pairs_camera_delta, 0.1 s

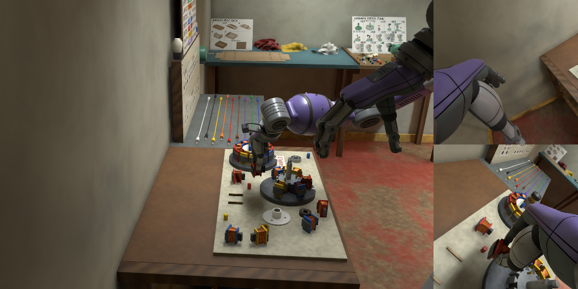R 124 61 1329, -1 93 38, -15 -38 91, 7, tips 15 29 124, 16 59 126, 7 44 64, -10 43 56. L 223 2 684, -1 92 40, 100 1 0, 96, tips 15 12 123, 21 -106 124, 4 -106 125, -13 -107 122. Base. Camera 684, 1 -92 -39

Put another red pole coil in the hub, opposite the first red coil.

R: position x=+34 y=-2 z=+0 rotation rx=-0.4 ry=+10.5 rz=+3.8 grip=-7 thumb thumb_x=+1 thumb_y=+15 thumb_z=-4 index index_x=+2 index_y=-15 index_z=-5 middle middle_x=+0 middle_y=+0 middle_z=+0 ring ring_x=+0 ring_y=+0 ring_z=+1 | L: position x=+0 y=+0 z=+0 | base forward=+0 left=+0 turn_left=+0.0
